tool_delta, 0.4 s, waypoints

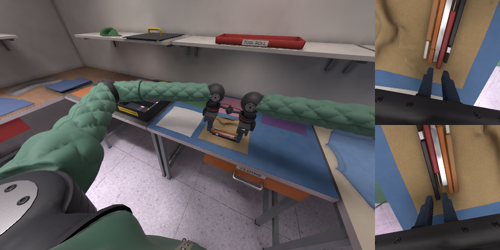R 263 475 444, 0 100 0, 44 0 90, 19. L 124 473 524, 0 100 0, -43 0 -90, 18. Base. Camera 1268, 0 66 76, 100 0 0

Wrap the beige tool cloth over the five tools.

R499500518 L499501519 B500500500
